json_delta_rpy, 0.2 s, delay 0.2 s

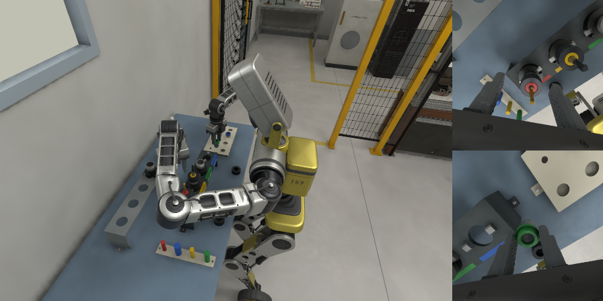R 322 -239 158, 0 -1 -100, -43 -90 1, 32. L 401 119 268, 2 -2 -100, -81 -59 0, 62. Base. Camera 84 749 980, 14 -74 -66, -98 -21 3

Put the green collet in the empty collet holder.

{"right": {"position": {"x": 8.4, "y": 43.9, "z": 18.6}, "rotation": {"roll": -0.4, "pitch": 0.2, "yaw": 5.9}, "grip": 0.19}, "left": {"position": {"x": 41.9, "y": -24.6, "z": -12.4}, "rotation": {"roll": -0.8, "pitch": -0.9, "yaw": 12.2}, "grip": 0.53}}
